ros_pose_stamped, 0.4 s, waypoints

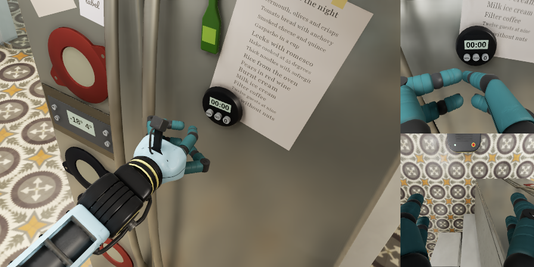R 347 40 1523, 0 0 -100, 0 100 0, 112, tips 19 -66 131, 19 66 131, -19 66 131, -19 -66 131. L 533 517 1430, 99 4 -13, 4 -100 -4, 0, tips 1 0 133, 19 -13 105, -19 -12 106, -19 13 106. Camera 102 257 1876, 65 36 -67, 52 -85 5
right_pose: {position: {x: 0.3468, y: 0.0395, z: 1.5228}, orientation: {x: 0.000, y: -1.000, z: 0.001, w: 0.001}}
right_gripper: {position: 0.1117}
right_thumb: {thumb_x: 0.0186, thumb_y: -0.0658, thumb_z: 0.1312}
right_index: {index_x: 0.0186, index_y: 0.0657, index_z: 0.1312}
right_middle: {middle_x: -0.0186, middle_y: 0.0657, middle_z: 0.1312}
right_ring: {ring_x: -0.0186, ring_y: -0.0657, ring_z: 0.1312}
left_pose: {position: {x: 0.5335, y: 0.5173, z: 1.4297}, orientation: {x: -0.753, y: -0.001, z: -0.657, w: 0.028}}
left_gripper: {position: 0.0000}
left_thumb: {thumb_x: 0.0009, thumb_y: -0.0003, thumb_z: 0.1325}
left_index: {index_x: 0.0186, index_y: -0.0128, index_z: 0.1055}
left_middle: {middle_x: -0.0186, middle_y: -0.0124, middle_z: 0.1056}
left_ring: {ring_x: -0.0186, ring_y: 0.0128, ring_z: 0.1056}

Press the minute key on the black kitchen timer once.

right_pose: {position: {x: 0.3463, y: 0.0395, z: 1.5228}, orientation: {x: 0.000, y: -1.000, z: 0.001, w: 0.000}}
left_pose: {position: {x: 0.5664, y: 0.5212, z: 1.4223}, orientation: {x: -0.753, y: -0.001, z: -0.657, w: 0.028}}
left_thumb: {thumb_x: 0.0009, thumb_y: -0.0007, thumb_z: 0.1319}
left_middle: {middle_x: -0.0186, middle_y: -0.0127, middle_z: 0.1062}
left_ring: {ring_x: -0.0186, ring_y: 0.0131, ring_z: 0.1058}
